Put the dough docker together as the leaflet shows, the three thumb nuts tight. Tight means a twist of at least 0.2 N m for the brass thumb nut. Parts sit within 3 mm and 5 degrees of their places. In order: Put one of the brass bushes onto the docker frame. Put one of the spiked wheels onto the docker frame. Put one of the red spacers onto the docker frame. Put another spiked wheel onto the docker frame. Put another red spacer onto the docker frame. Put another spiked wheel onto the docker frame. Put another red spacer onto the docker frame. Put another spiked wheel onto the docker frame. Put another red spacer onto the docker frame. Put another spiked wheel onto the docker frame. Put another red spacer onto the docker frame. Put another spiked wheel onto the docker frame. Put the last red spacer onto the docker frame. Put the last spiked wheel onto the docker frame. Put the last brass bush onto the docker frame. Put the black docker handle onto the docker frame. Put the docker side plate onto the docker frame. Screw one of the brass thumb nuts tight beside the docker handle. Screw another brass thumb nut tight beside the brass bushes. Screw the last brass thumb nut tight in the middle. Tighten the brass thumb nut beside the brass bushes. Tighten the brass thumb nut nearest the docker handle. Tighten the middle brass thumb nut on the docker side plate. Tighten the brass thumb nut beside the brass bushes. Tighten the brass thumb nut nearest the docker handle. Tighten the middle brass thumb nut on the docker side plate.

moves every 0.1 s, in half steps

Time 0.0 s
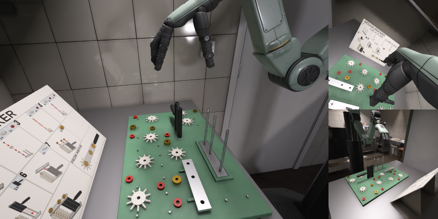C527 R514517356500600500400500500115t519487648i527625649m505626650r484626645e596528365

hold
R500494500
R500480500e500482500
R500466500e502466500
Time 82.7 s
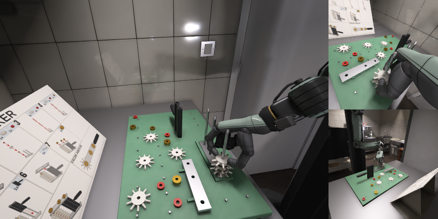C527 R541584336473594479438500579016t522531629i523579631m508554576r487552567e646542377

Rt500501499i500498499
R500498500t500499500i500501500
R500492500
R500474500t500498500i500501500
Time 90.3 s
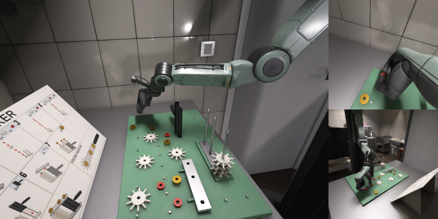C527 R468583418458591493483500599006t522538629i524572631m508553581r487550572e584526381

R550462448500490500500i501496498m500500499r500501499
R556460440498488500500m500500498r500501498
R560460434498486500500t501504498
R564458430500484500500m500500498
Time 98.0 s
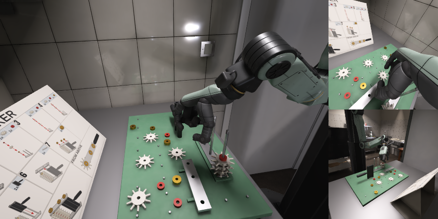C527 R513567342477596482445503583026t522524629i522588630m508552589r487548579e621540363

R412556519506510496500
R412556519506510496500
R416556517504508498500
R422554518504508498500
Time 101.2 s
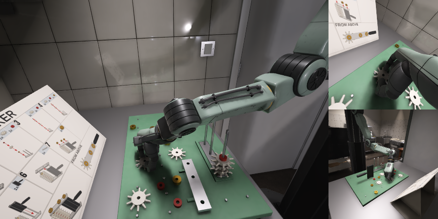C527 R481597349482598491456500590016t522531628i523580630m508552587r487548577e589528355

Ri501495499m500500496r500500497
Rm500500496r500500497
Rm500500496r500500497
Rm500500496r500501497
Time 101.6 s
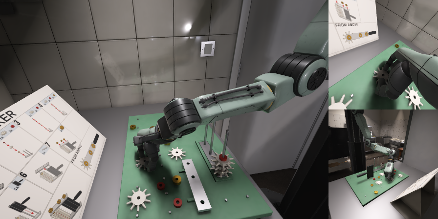C527 R481597349482598491456500590016t523531629i523580631m508553581r487549573e590528355

Rt500504499i501494498m500500496r500501497
R500492500t500504498m500500497r500501497
R500478500t500505498i501493497m500501497r500501497
R512462500
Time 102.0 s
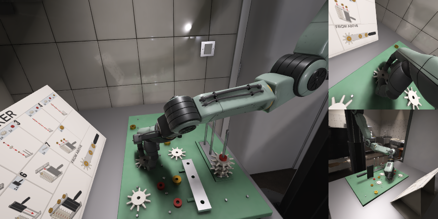C527 R481595349482598491456500590016t523531629i523580631m508553577r487550569e590528356

R534450498500498502500r500501498
R554442494r500502499
R566440494500496500500
R572440492500494498500
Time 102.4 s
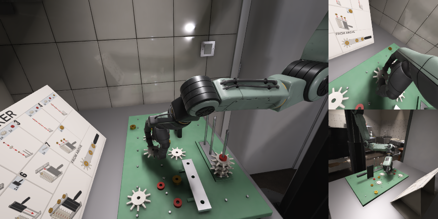C527 R490585348481598491455500589016t523531629i523580631m508554576r487552567e601534358

R576442492500492498500
R580440492500492498500
R580440492500494500500
R580442492500494500500
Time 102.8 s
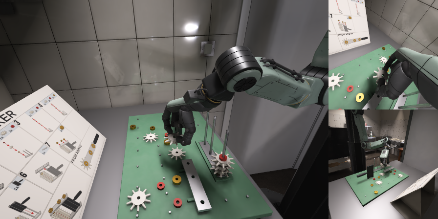C527 R509570347481598489449500586016t523531629i523580631m508554576r487552567e615539361

R582442492500492498500
R580444492500492498500
R578446492500494498500
R574452492500494498500
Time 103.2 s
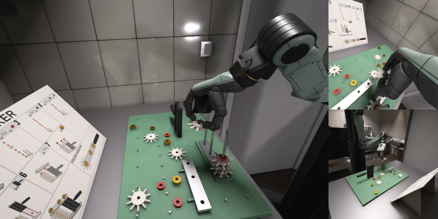C527 R526557345482598488445499583016t523531629i523580631m508554576r487552567e625541365

R564460494
R550474496500496498500
R532492496
R516502498
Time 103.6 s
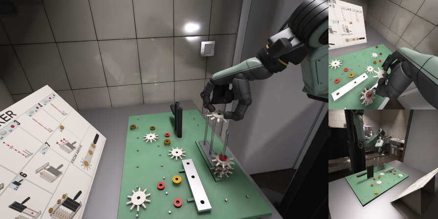C527 R538552344482598488443500582016t523531629i523580631m508554576r487552567e631542367

R508502498
R504500498500500498500
R502500500
hold
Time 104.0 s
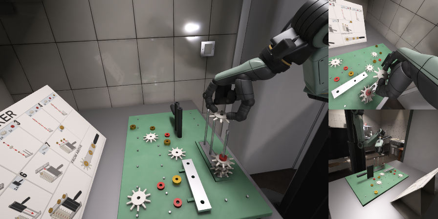C527 R539552344483598488443500582016t523531629i523580631m508554576r487552567e632542367

hold
R502504494
R504506486
R506508480
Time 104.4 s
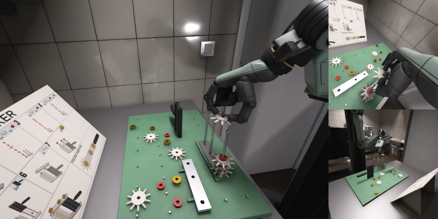C527 R539553342483598488443500582016t523531629i523580631m508554576r487552567e632542367

R506508476
R508508476
R506510478
R504508482
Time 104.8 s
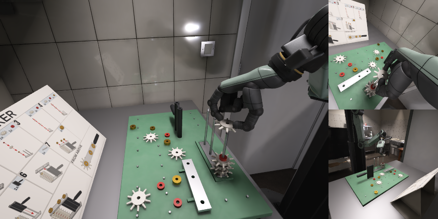C527 R541555338483598488443500582016t523531629i523580631m508554576r487552567e632542366

R502504488
R502506496
R502508500
R500510500
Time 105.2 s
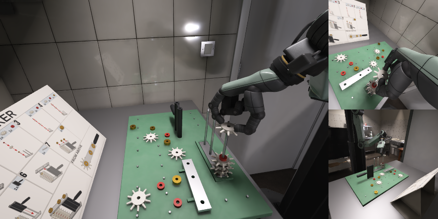C527 R541556336483598488443500582016t523531629i523580631m508554576r487552567e632542366

R500510500
hold
R500502500
hold
hold
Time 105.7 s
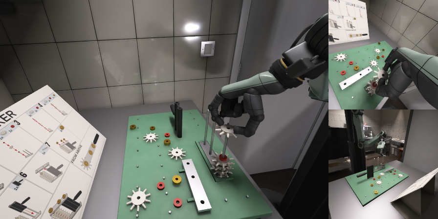C527 R541558336483598488443500582016t523531629i523580631m508554576r487552567e633542367

R500516500
R500530500
R500524500
hold
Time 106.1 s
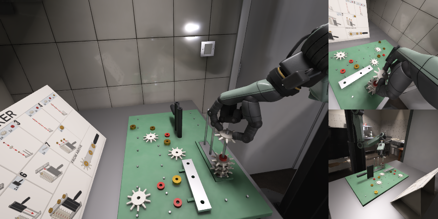C527 R541562336483598488443500582016t523531629i523580631m508554576r487552567e634542368

hold
hold
R500528500
R500558500
R500568502
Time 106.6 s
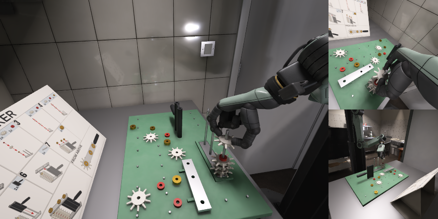C527 R541568336483598488443500582016t523531629i523580631m508554576r487552567e636542369

R500562502
R502550500
R500534500
R500516500
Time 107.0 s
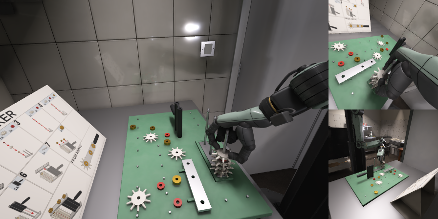C527 R541579336483598488443500582016t523531629i523580631m508554576r487552567e639542371

hold
Ri501494498
hold
Rt500504498i500496499
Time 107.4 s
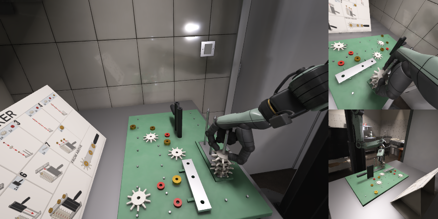C527 R541580336483598488443500582016t523531629i523580631m508554576r487552567e639542372

Rt500501499i500498499
R500498500t500499500i500500499
R500496500i500501500
R500492500t500498500
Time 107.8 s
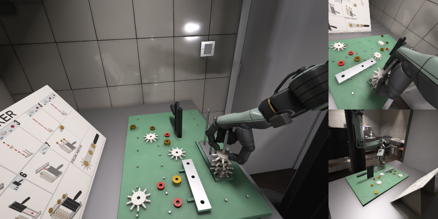C527 R541580336483598488443500582017t523531629i523580630m508554576r487552567e639542372

R500476500t500497500i500503500m500499503r500499502
R500454500i500504500m500499507r500497507
R500428500m500498509r500497508
R498410500m500500507r500498508
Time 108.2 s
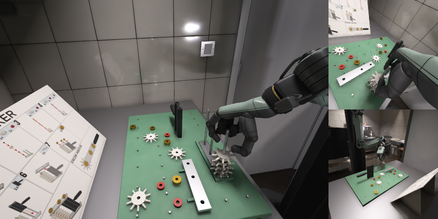C527 R541570336483598488443500582021t523528629i523584631m508552583r487549573e637542370

R498414498m500500506r500499505
R494428496m500501504r500500504
R476452484500502498500r500500502
R458478472502506498500
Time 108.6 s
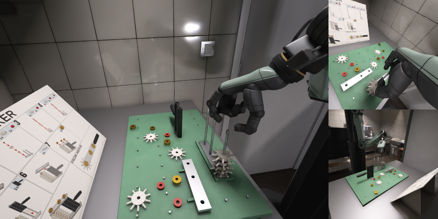C527 R540555335483598488443500582021t523528629i523584631m508552588r487549579e629542364

R444510464502510498500m500500501
R438536460502512496500
R438558460502512496500
R440570460502514496500
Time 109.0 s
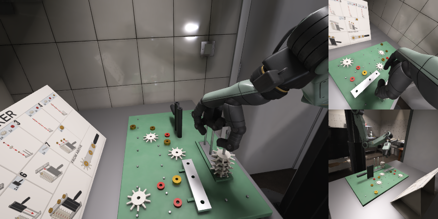C527 R526561326485599491450500587021t523528629i523584631m508552589r487548579e617538355

R444574464502514496500
R450572466502514496500
R454570470502514496500
R458568472500512498500
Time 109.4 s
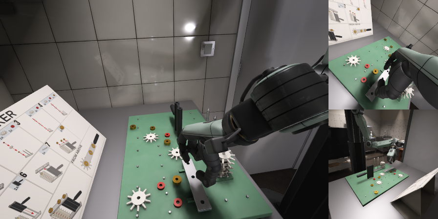C527 R515577319488599495460500592021t523528629i523584631m508552590r487548579e606533347

R462566474500510498500
R466564476500510498500
R472558482500508498500
R484548490
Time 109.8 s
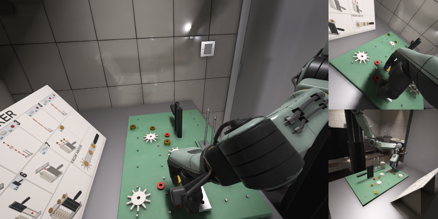C527 R508590314490599497467500594021t523528629i523584631m508552590r487548579e596527339

R494532496500502500500
R500514500
R500502500
hold
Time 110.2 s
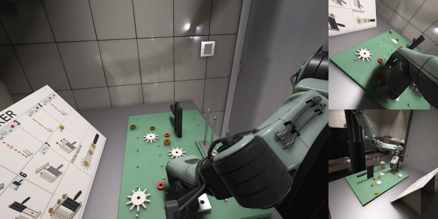C527 R507595313490599497468500595021t523528629i523584631m508552590r487548579e594525338

hold
R500508500t500503500i500497500
R500516500t500501499i500499499
R500518500t500503499i500497499m500500498r500500499
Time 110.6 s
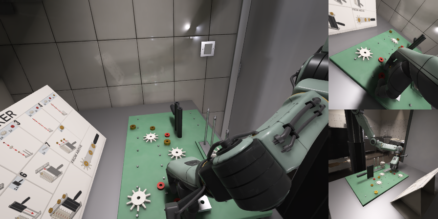C527 R507597313490599497468500595019t523529629i523583631m508552590r487548579e594525338

R500514500t500502500i500497500m500500501r500500501
R500510500t499500500i500499500m500500501r500500501
R500508500t500502499i500498499m500500499r500500499
Rt500501500i500499500m500501500r499500500
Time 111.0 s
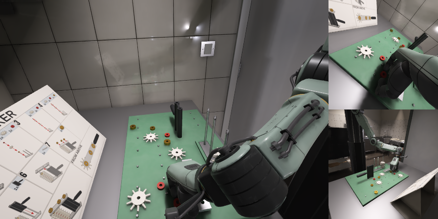C527 R507599313490599497468500595016t522531628i523581630m508552589r487548580e593525338

Rt500501500i500499500m500500499r500500499
Rt500502500i500497500m500500499r500500498
Rt500505499i501494499m500500496r500500496
Rt500500501i500501501m500500501r500500501
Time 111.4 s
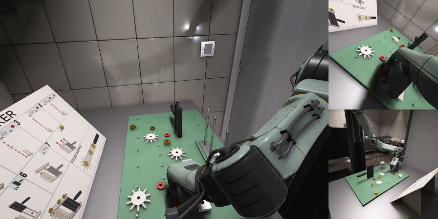C527 R507599313490599497468500595010t522535628i524576629m508553586r486548576e593525338

R500502500t500499501
R500504500
hold
Rt500498501
hold
Rt500497501i499503501
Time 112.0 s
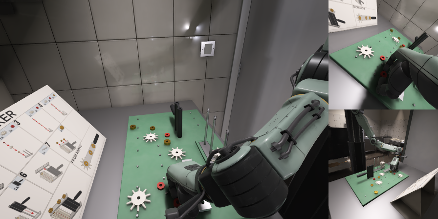C527 R507599313490599497468500595012t522534628i523579630m508553589r486548579e593525338

Rt500500501i500500501
R500500502t500504501i500496501
R500494502
Rt500504500i501495500
R500498500i501494500
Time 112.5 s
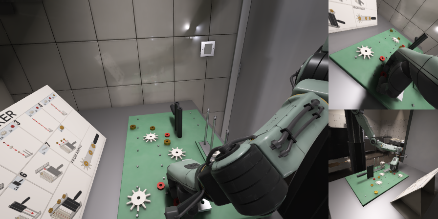C527 R506599313490599497468500595007t522537629i524575631m508553589r486548579e594525338

hold
Rt500498499i500499499
Rt500501498i500498498m500500497r500500497
Rm500500496r500500496
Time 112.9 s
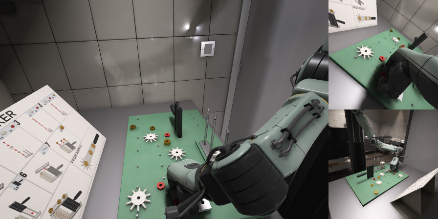C527 R507598313490599497468500595007t522536629i524572631m508553589r486548579e594525338

Rt500504499i500497499
Rm500500496r500500497
Rm500500496r500500497
Rt501504499i501496499m500500496r500500497
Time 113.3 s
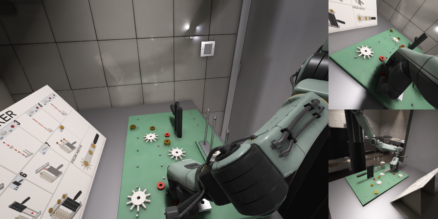C527 R507598313490599497468500595006t522538628i524572631m508553583r487549574e594525338

Rm500500496r500501497
Ri501496498m500500496r500501497
hold
R500498500m500501499r500501498
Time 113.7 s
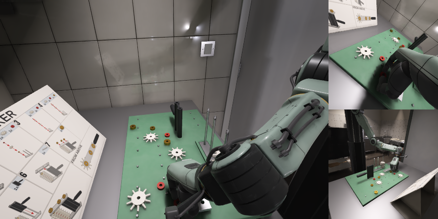C527 R507598313490599497468500595005t522538628i524572631m508553578r486550570e594525338

R500482500
R502462502
R510438508
R520420516
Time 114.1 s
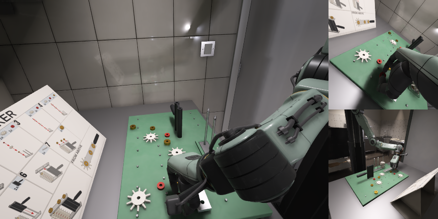C527 R507590314490599497468500595006t523538629i524572631m508554578r486550569e596527339

R532416524
R540420530500498500500
R538438526500488500500
R526462520500474500500
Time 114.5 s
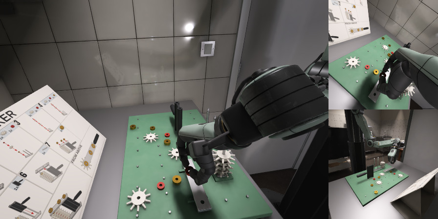C527 R514575319490599496466500594006t523538629i524572631m508554578r486550569e604532345

R518476514502464498500
R514480512502462498500
R514482512500462500500
R514484512500462500500
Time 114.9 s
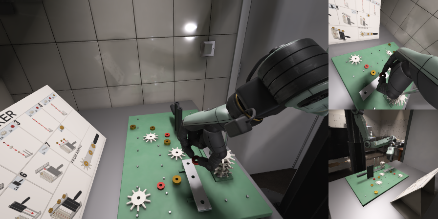C527 R518569322492599493440500580006t523538629i524572631m508554578r486550569e612537352

R514484512500462500500
R512484510500462500500
R512486510500462500500
R512486510500462502500
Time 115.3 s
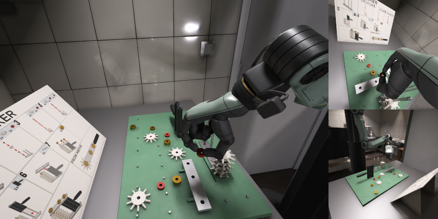C527 R521565324494599492419500559006t523538629i524572631m508554578r486550569e619539359

R514486510500462502500
R514486510500464500500
R512486510500464500500
R510486510500462500500
